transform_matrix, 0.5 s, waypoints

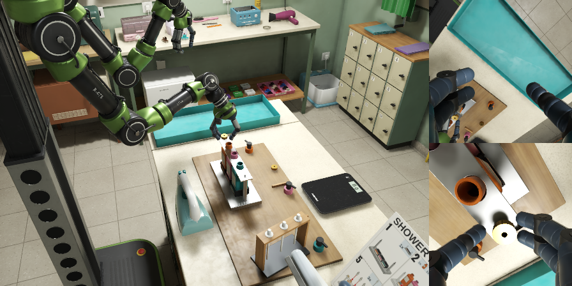R 583 -28 169, -1 0 -100, -86 52 1, 33, tips 0 -25 145, 12 25 147, -12 26 147. L 517 319 418, 0 -1 -100, 79 62 0, 58, tips 0 38 146, 12 -37 147, -12 -37 147. Base. Camera 237 -1160 1006, 21 78 -59, 96 -28 -3
right matrix: -0.518 -0.856 -0.011 0.583 -0.856 0.518 0.000 -0.028 0.005 0.009 -1.000 0.169; gripper: 0.033; thumb: 0.000 -0.025 0.145; index: 0.012 0.025 0.147; middle: -0.012 0.026 0.147
left matrix: -0.619 0.786 0.001 0.517 0.786 0.619 -0.005 0.319 -0.005 -0.003 -1.000 0.418; gripper: 0.058; thumb: 0.000 0.038 0.146; index: 0.012 -0.037 0.147; middle: -0.012 -0.037 0.147
base: 0.000 0.000 0.000

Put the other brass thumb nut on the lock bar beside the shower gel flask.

right matrix: -0.514 -0.858 -0.011 0.588 -0.858 0.514 0.000 -0.031 0.006 0.009 -1.000 0.198; gripper: 0.037; thumb: 0.000 -0.028 0.145; index: 0.012 0.028 0.147; middle: -0.012 0.027 0.147
left matrix: -0.619 0.786 0.001 0.517 0.786 0.619 -0.005 0.319 -0.005 -0.002 -1.000 0.419; index: 0.012 -0.038 0.147; middle: -0.012 -0.038 0.147
base: 0.000 0.000 0.001
